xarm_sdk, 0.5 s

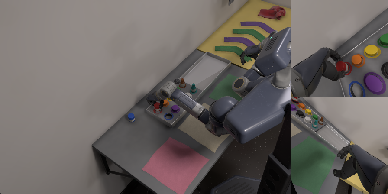R 475 -294 980, 0 0 -100, 92 40 0, 46, tips 15 16 124, 24 77 125, 7 77 125, -10 40 66, -22 39 59. L 584 266 872, 0 -1 -100, -95 -32 1, 31, tips 15 -22 125, 24 -68 125, 6 -69 126, -10 -43 56, -22 -42 51. Base. Camera -513 774 2207, 64 -26 -72, -47 -87 -11
right.set_servo_cartesian([475.1, -293.8, 980.2, 179.8, 0.1, 113.4])
right.set_gripper_position(408)
right.move_thumb(15.2, 16.3, 124.3)
right.move_index(23.9, 77.5, 125.0)
right.move_middle(6.7, 77.3, 124.9)
right.move_ring(-10.0, 40.4, 66.0)
right.move_little(-21.8, 38.9, 59.1)
left.set_servo_cartesian([584.0, 265.8, 872.1, 179.7, -0.3, -71.5])
left.set_gripper_position(273)
left.move_thumb(15.1, -22.3, 124.5)
left.move_index(24.3, -67.6, 125.4)
left.move_middle(5.9, -68.6, 126.1)
left.move_ring(-10.0, -43.1, 56.0)
left.move_little(-21.8, -41.9, 51.0)
base.move(0.0, 0.0, 0.0)

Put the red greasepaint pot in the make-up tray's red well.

right.set_servo_cartesian([475.1, -293.8, 980.2, 179.8, 0.2, 113.4])
right.set_gripper_position(412)
right.move_thumb(15.4, 15.8, 124.3)
right.move_index(23.9, 77.5, 124.9)
right.move_ring(-10.0, 40.5, 66.1)
right.move_little(-21.3, 38.9, 58.4)
left.set_servo_cartesian([584.5, 265.7, 867.8, 180.1, 0.0, -71.5])
left.set_gripper_position(144)
left.move_thumb(16.0, -37.2, 121.3)
left.move_index(23.3, -61.5, 124.0)
left.move_middle(5.7, -59.7, 123.3)
left.move_ring(-10.1, -43.4, 55.8)
left.move_little(-21.2, -41.0, 51.6)
base.move(0.0, -0.1, 0.0)
